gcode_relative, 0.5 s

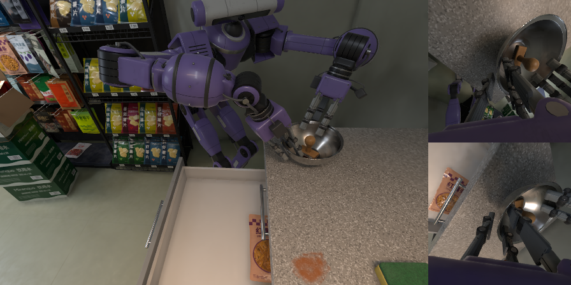R 586 -192 966, 32 40 -86, 22 85 47, 24. L 568 -41 970, -2 -39 -92, 44 -83 34, 25. Camera 857 -634 1447, -62 41 -66, 61 79 -9

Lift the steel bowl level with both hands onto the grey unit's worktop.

T1 G91 G1 X-0.8 Y0.1 Z-2.9 A-0.5 B-0.2 C0.1 S0.0
T2 G91 G1 X1.1 Y0.6 Z-2.1 A0.0 B-0.3 C0.8 S0.0
